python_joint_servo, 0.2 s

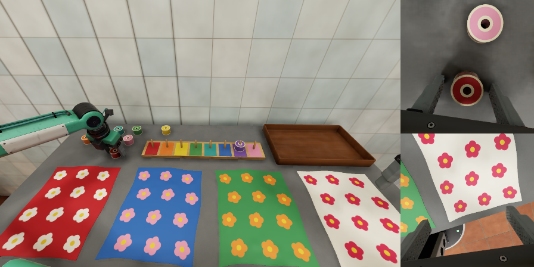R joints 139 76 -122 123 -72 98 -135, 427 -389 211, 0 0 -100, 0 -100 0, 110. L joints 82 76 -89 107 80 -75 28, 553 464 20, 19 0 -98, -6 -100 -2, 66. Torso joints 523. Base. Head 11 39. Camera 138 17 525, 76 15 -63, 20 -98 0
right.servo_j([2.434, 1.327, -2.122, 2.145, -1.252, 1.712, -2.357])
right.gripper.move(0.110)
left.servo_j([1.429, 1.329, -1.554, 1.861, 1.399, -1.302, 0.494])
left.gripper.move(0.066)
torso.move(0.523)
base.move(0.000, 0.000, 0.000)
head.move(0.200, 0.682)

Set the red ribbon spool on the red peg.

left.servo_j([1.426, 1.329, -1.555, 1.860, 1.395, -1.297, 0.495])
